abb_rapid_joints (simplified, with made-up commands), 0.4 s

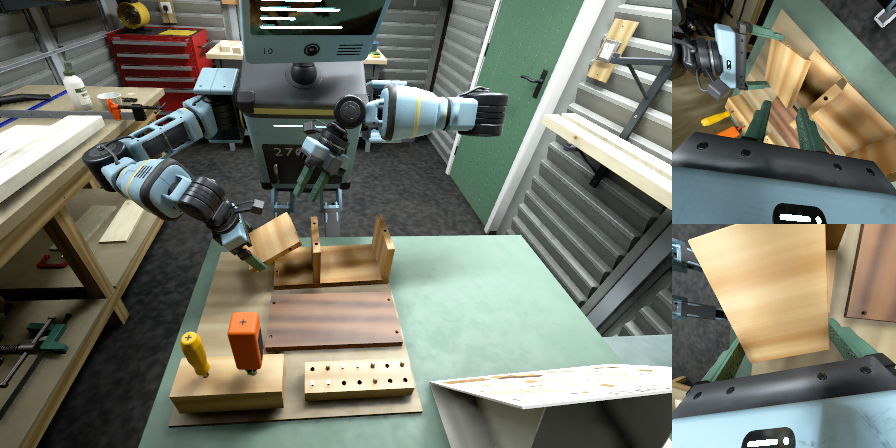R joints 105 43 -78 106 -75 82 -47, 447 -126 901, -24 37 -89, 94 32 -12, 110. L joints 138 33 -90 127 -90 62 -55, 411 4 1043, 26 -46 -85, -38 76 -53, 36. Torso joints 387. Base. Camera 1045 13 1461, -78 8 -63, 7 100 4
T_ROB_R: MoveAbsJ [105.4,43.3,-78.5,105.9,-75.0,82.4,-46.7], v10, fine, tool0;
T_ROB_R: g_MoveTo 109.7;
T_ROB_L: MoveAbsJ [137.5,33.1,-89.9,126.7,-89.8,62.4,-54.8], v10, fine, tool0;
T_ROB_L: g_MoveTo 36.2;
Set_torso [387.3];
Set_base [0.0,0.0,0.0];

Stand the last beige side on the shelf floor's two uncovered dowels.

T_ROB_R: MoveAbsJ [103.9,44.4,-76.8,104.6,-60.1,76.8,-8.1], v150, fine, tool0;
T_ROB_R: g_MoveTo 100.0;
T_ROB_L: MoveAbsJ [135.9,34.0,-90.4,127.5,-93.8,60.2,-51.5], v30, fine, tool0;
Set_base [-0.1,0.0,0.0];
